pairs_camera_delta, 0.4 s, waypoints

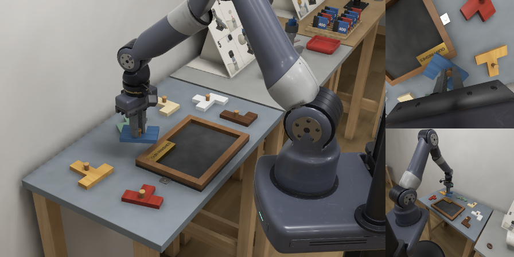R -148 5 1434, -2 83 55, -66 40 -63, 14. Base. Camera 887, 1 -84 -55

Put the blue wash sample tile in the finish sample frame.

position x=+92 y=+18 z=-26 rotation rx=+0.3 ry=-26.8 rz=-18.4 grip=-14 | base forward=+0 left=+0 turn_left=+0.0
